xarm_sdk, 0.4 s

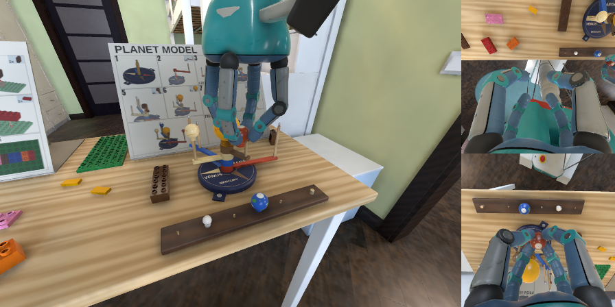R 361 -13 160, 1 0 -100, 41 91 1, 18, tips 0 -15 123, 15 0 123, 0 16 124, -15 0 124. L 309 204 317, 0 0 -100, 90 -43 0, 37, tips 0 25 123, 25 0 123, 0 -26 123, -25 0 123. Base. Head 0 31. Camera 167 0 242, 86 0 -51, 0 -100 0
right.set_servo_cartesian([361.0, -12.9, 160.1, 179.7, 0.3, 155.7])
right.set_gripper_position(118)
right.move_thumb(0.0, -15.1, 123.0)
right.move_index(15.5, 0.0, 123.2)
right.move_middle(0.0, 15.8, 123.5)
right.move_ring(-15.5, 0.0, 123.6)
left.set_servo_cartesian([309.5, 203.7, 316.9, -179.8, 0.3, 64.6])
left.set_gripper_position(252)
left.move_thumb(0.0, 25.2, 123.0)
left.move_index(25.4, 0.0, 123.2)
left.move_middle(0.0, -25.5, 123.1)
left.move_ring(-25.1, 0.0, 123.3)
base.move(0.0, 0.0, 0.0)
head.move(-0.1, 30.8)

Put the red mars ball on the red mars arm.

right.set_servo_cartesian([440.3, -60.7, 176.9, 179.8, 0.2, 155.7])
right.set_gripper_position(17)
right.move_thumb(0.0, -10.0, 120.5)
right.move_index(7.9, 0.0, 119.7)
right.move_middle(0.0, 6.9, 119.4)
right.move_ring(-6.6, 0.0, 119.5)
left.set_servo_cartesian([309.9, 203.2, 316.8, -179.8, 0.3, 64.6])
left.set_gripper_position(253)
left.move_thumb(0.0, 25.6, 123.5)
left.move_index(25.9, 0.0, 123.7)
left.move_middle(0.0, -26.1, 123.5)
left.move_ring(-25.2, 0.0, 123.2)
